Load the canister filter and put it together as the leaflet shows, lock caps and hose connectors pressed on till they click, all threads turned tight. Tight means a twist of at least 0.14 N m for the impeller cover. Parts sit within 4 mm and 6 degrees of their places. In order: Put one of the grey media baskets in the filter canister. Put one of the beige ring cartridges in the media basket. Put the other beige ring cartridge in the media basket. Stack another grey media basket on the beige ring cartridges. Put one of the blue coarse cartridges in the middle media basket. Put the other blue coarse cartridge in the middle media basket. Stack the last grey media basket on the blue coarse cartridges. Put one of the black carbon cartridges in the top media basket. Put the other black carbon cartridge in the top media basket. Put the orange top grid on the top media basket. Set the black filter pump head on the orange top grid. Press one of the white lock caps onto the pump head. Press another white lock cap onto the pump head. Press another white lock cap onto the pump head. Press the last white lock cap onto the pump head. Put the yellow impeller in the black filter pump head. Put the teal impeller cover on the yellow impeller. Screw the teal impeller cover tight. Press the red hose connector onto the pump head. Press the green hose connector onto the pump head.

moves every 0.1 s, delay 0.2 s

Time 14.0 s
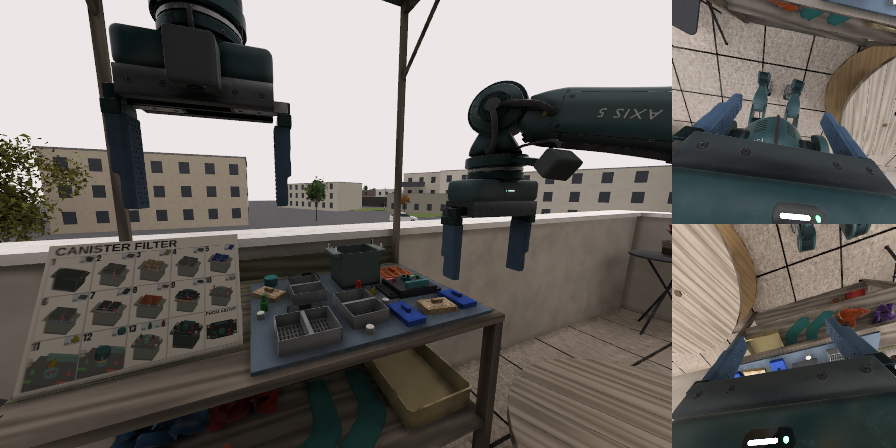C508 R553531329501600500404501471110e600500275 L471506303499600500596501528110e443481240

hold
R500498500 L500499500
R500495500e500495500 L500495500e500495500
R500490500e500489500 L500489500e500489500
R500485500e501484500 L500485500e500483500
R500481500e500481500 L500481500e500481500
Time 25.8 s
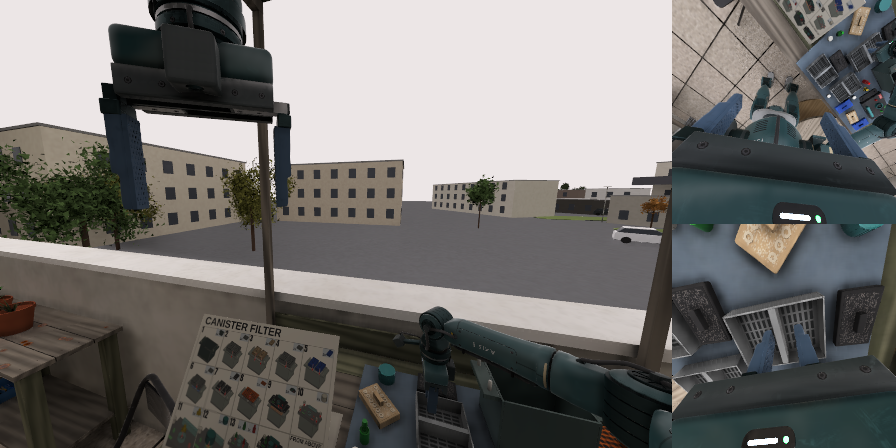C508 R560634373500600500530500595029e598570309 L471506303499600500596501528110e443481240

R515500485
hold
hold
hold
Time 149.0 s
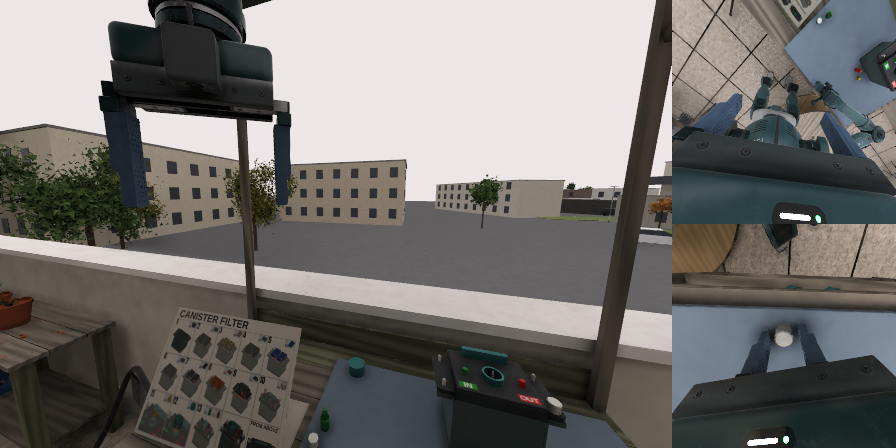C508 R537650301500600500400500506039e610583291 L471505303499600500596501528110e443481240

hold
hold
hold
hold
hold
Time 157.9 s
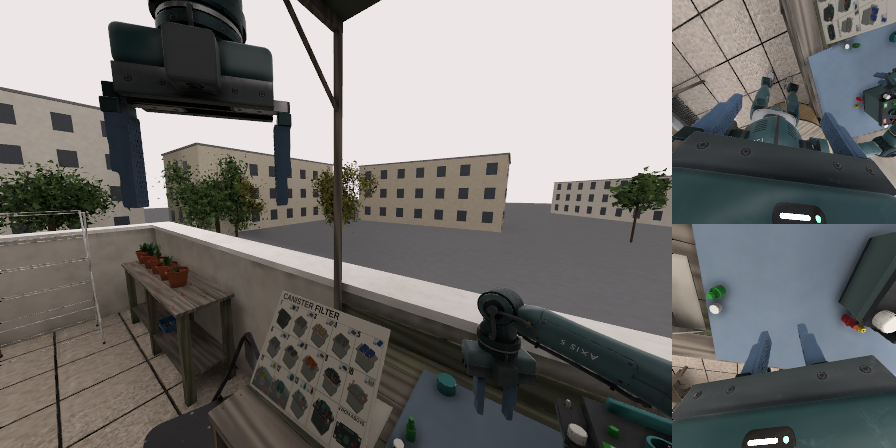C508 R575612347497600492595500468038e618567288 L471505303499600500596501528110e443481240

R456525515498546502500
R456526515498547502500
R455528515499547503500
R457530515500545503500
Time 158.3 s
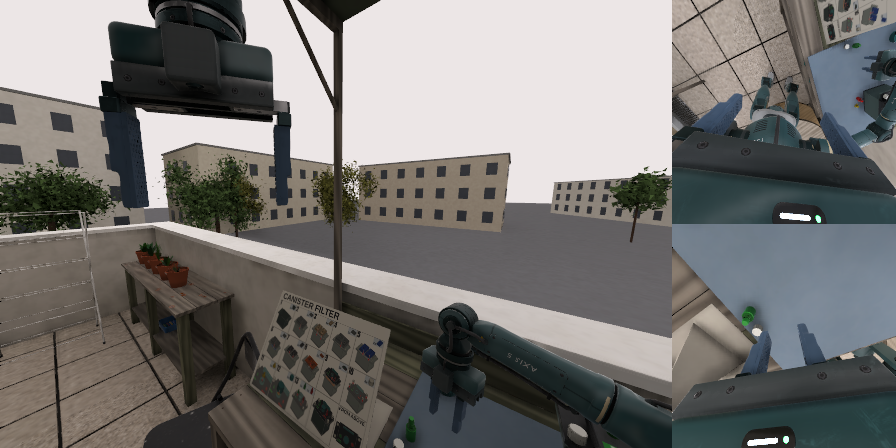C508 R555624354489599494552500414038e607578298 L471505303499600500596501528110e443482240

R465528513500537502500
R475524509500526502500
R488514505500514501500
R497504501
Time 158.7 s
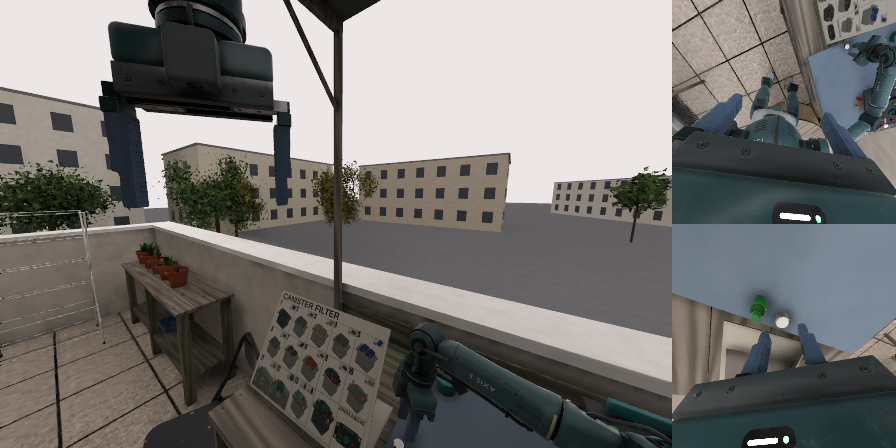C508 R538636360484599501493500400038e596588303 L471505303499600500596501528110e443481240

hold
hold
hold
hold
hold
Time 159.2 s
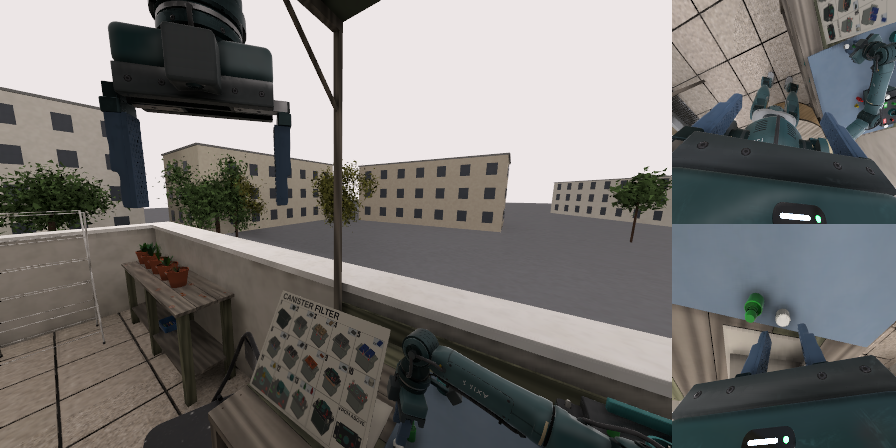C508 R536639361483599503486500401038e594590303 L471505303499600500596501528110e443481240

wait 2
R501513500
R501526501
R500527500
R500520500
R500511500
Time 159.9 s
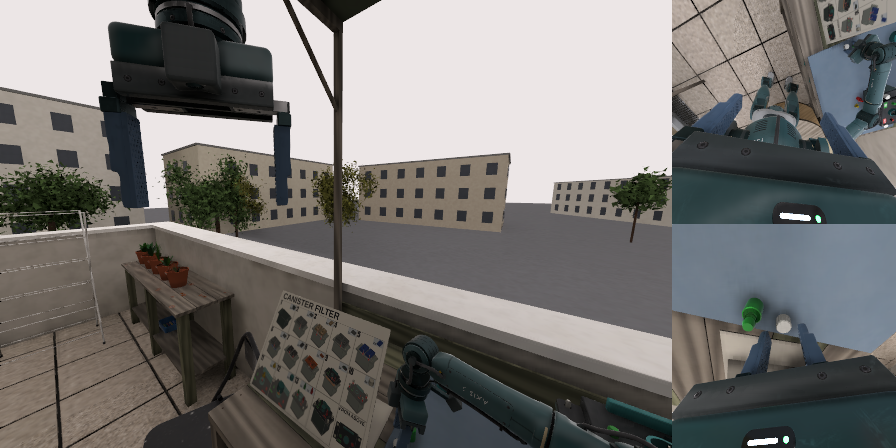C508 R537644361483599503486500401038e594592302 L471505303499600500596501528110e443481240

R500503500
hold
hold
R500500500500501500462
hold
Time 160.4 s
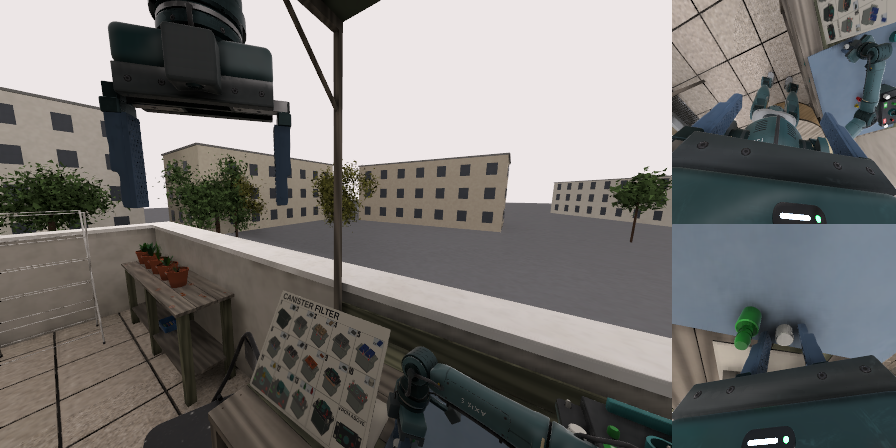C508 R537650361483599503486500401038e593594302 L471505303499600500596501528110e443482240

hold
hold
hold
hold
hold
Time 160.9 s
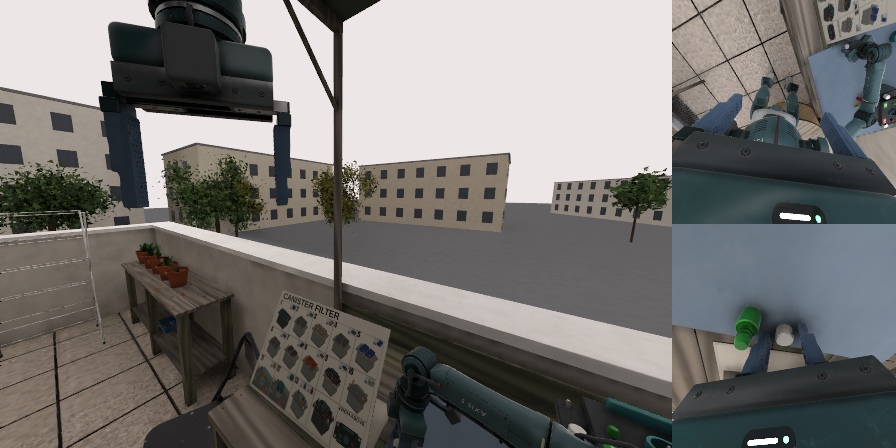C508 R537650361483599503485500401038e593594302 L471505303499600500596501528110e443481240

hold
hold
hold
hold
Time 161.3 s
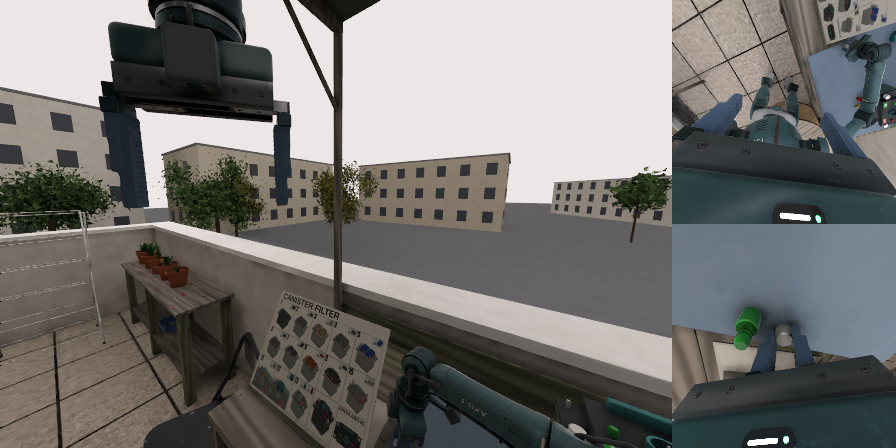C508 R537650361483599503485500401022e593594302 L471505303499600500596501528110e443481240

hold
R500490500
R500478500
R500463500
R501451500500499500500
R503443500500497500500
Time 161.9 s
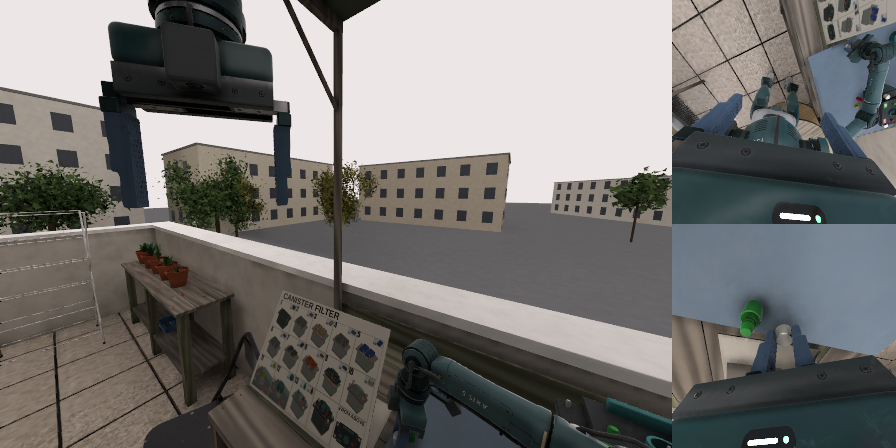C508 R537643361483599503485501401022e593592302 L471505303499600500596501528110e443481240

R507443499500493500500
R521451497500480500500
R537462495499467500500
R546476494499460500500
